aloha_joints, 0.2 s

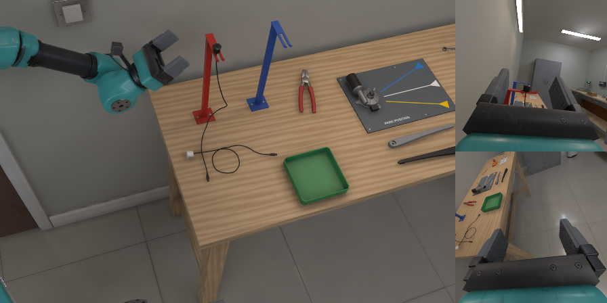R joints 2 6 141 27 -44 153, 487 -373 212, 90 -23 -37, -29 -95 -14, 94. L joints 3 36 95 150 76 4, 757 177 384, 77 -25 59, -32 -95 1, 74. Camera 292 -488 1267, 38 36 -85, 78 -62 8
[0.060, 0.629, 1.665, 2.619, 1.321, 0.067, 0.78, 0.029, 0.102, 2.461, 0.468, -0.766, 2.677, 1.00]

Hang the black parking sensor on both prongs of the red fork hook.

[0.068, 0.604, 1.706, 2.613, 1.340, 0.065, 0.85, 0.029, 0.102, 2.461, 0.470, -0.766, 2.676, 1.00]
